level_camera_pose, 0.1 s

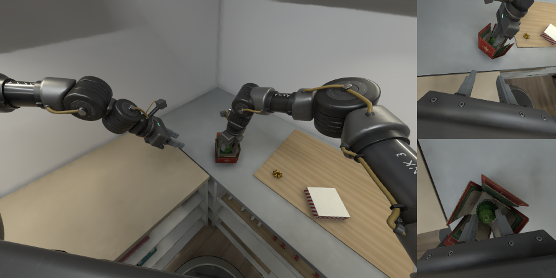R 86 554 481, -14 98 15, 72 0 69, 39. L -113 425 396, 56 77 31, 47 0 -88, 45. Base. Camera 1424, 0 73 69, 100 0 0
R522639370486598515572500569039 L472606349556577531547500412045 B500500500

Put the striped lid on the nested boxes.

R522635370486598515572500569045
